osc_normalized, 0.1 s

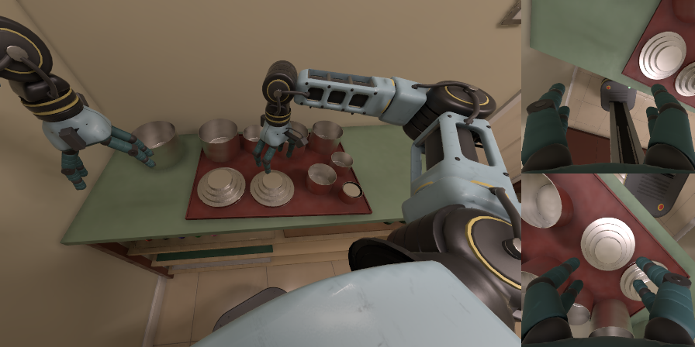R 437 -239 171, -1 0 -100, -30 96 0, 75, tips 18 -46 131, 19 45 131, -19 45 131, -19 -46 131. L 488 129 270, 0 0 -100, 0 -100 0, 112, tips 19 66 131, 19 -66 131, -19 -66 131, -19 66 131. Base. Camera 122 -35 567, 56 -28 -78, -45 -89 0

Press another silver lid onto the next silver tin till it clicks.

[0.000, 0.001, -0.083, 0.000, 0.000, 0.000, -0.35, 0.000, 0.000, 0.000, 0.000, 0.000, 0.000, 0.000, 0.000, 0.000, 0.000, 0.000, 0.000, 0.000, 0.000, 0.000, 0.000, 0.000, 0.000, -1.00, 0.000, 0.000, 0.000, 0.000, 0.000, 0.000, 0.000, 0.000, 0.000, 0.000, 0.000, 0.000, 0.000, 0.000, 0.000]
